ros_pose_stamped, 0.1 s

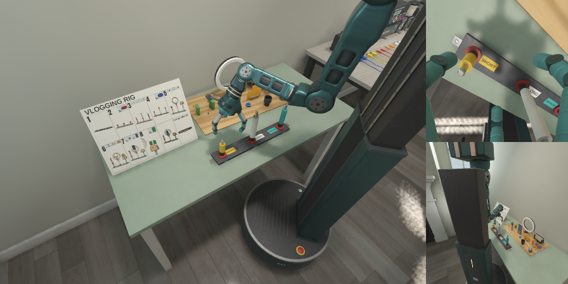R 409 -17 154, 3 -1 -100, -63 -77 -1, 108, tips 0 -66 153, 54 31 153, -51 30 153. Base. Camera 303 674 846, 16 -64 -76, -97 -24 0
pose: {position: {x: 0.4093, y: -0.0174, z: 0.1540}, orientation: {x: 0.942, y: -0.337, z: 0.015, w: 0.002}}
gripper: {position: 0.1084}
thumb: {thumb_x: 0.0000, thumb_y: -0.0661, thumb_z: 0.1528}
index: {index_x: 0.0538, index_y: 0.0310, index_z: 0.1530}
middle: {middle_x: -0.0514, middle_y: 0.0297, middle_z: 0.1527}
base: {forward: 0.0000, left: 0.0000, turn_left: 0.000}

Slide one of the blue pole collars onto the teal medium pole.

pose: {position: {x: 0.4055, y: -0.0426, z: 0.1589}, orientation: {x: 0.912, y: -0.409, z: 0.021, w: 0.005}}
gripper: {position: 0.0907}
thumb: {thumb_x: 0.0000, thumb_y: -0.0581, thumb_z: 0.1528}
index: {index_x: 0.0448, index_y: 0.0260, index_z: 0.1530}
middle: {middle_x: -0.0414, middle_y: 0.0237, middle_z: 0.1526}
